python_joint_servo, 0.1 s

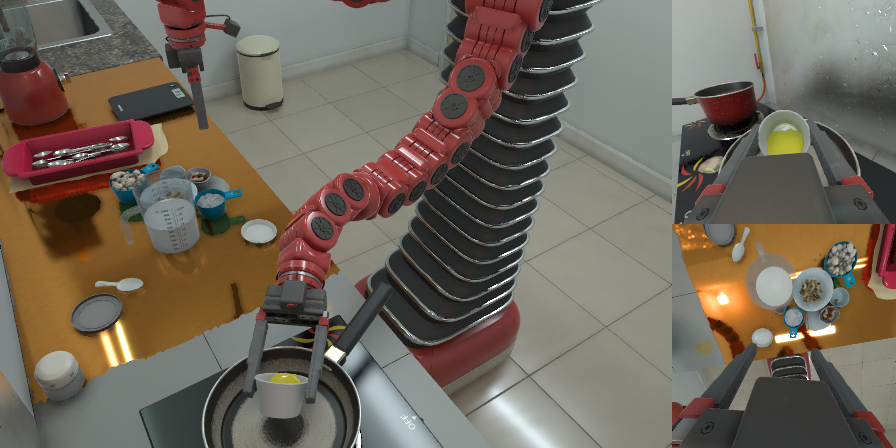R joints 36 37 -29 5 20 -40 46, 648 -66 276, 0 0 -100, -27 -96 0, 80. L joints 22 15 -7 15 -66 -15 53, 777 520 212, 61 78 -16, 79 -61 -1, 65. Torso joints 687. Camera 907 871 799, -39 -65 -66, -85 52 0
right.servo_j([0.626, 0.646, -0.502, 0.084, 0.357, -0.692, 0.806])
right.gripper.move(0.080)
left.servo_j([0.391, 0.270, -0.117, 0.268, -1.145, -0.263, 0.917])
left.gripper.move(0.065)
torso.move(0.687)

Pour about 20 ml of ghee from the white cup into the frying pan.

left.servo_j([0.281, 0.260, -0.034, 0.256, -1.283, -0.237, 1.163])
left.gripper.move(0.063)
